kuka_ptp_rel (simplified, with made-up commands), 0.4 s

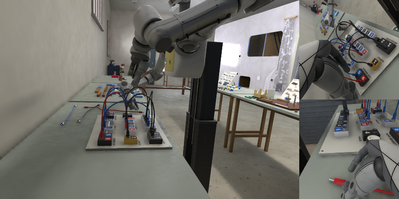R joints -1 58 -32 97 -76 74 124, 270 -267 27, -58 17 -79, 28 96 0, 12, tips 16 30 122, 18 71 124, 7 47 80, -11 43 71. L joints 91 122 -120 112 -37 61 54, 360 466 304, 27 -4 -96, 16 99 0, 12, tips 16 -30 122, 18 -71 124, 7 -47 80, -11 -43 71. Torso joints 863. Base. Camera 418 1174 400, -16 -97 -20, -99 15 5

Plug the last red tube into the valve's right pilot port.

R: PTP_REL {A1 0.05, A2 0.01, A3 0.01, A4 -0.11, A5 0.06, A6 0.07, A7 -0.06}
R: GRIP(12.1)
L: PTP_REL {A1 -6.10, A2 8.27, A3 3.32, A4 -0.81, A5 0.66, A6 -5.41, A7 20.72}
L: GRIP(12.6)
